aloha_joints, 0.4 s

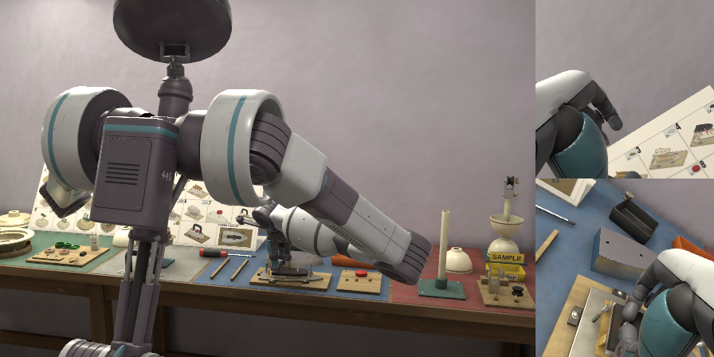R joints 63 37 -69 116 18 -86 73, 626 -52 35, -1 -1 -100, 100 -6 0, 0, tips 23 45 134, 28 71 136, 9 56 79. L joints 68 44 -32 106 26 -76 40, 845 302 343, 36 4 -93, -93 -10 -36, 39, tips 22 -17 145, 22 -99 147, 9 -54 92. Torso joints 505. Base. Camera -988 -625 677, 92 35 -20, 36 -93 0
[1.188, 0.761, -0.563, 1.847, 0.452, -1.334, 0.700, 0.33, 0.022, -0.017, 0.145, 0.022, -0.099, 0.147, 0.009, -0.054, 0.092, 1.098, 0.640, -1.206, 2.030, 0.312, -1.507, 1.268, 0.00, 0.023, 0.045, 0.134, 0.028, 0.071, 0.136, 0.009, 0.056, 0.079, 0.505, 0.000, 0.000, 0.000]

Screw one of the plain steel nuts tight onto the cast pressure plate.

[1.187, 0.762, -0.564, 1.845, 0.453, -1.331, 0.700, 0.33, 0.022, -0.018, 0.146, 0.022, -0.098, 0.147, 0.009, -0.054, 0.092, 1.233, 0.782, -1.310, 1.964, 0.734, -0.974, 0.548, 0.04, 0.023, 0.041, 0.134, 0.027, 0.077, 0.136, 0.009, 0.055, 0.087, 0.505, 0.000, 0.000, 0.000]
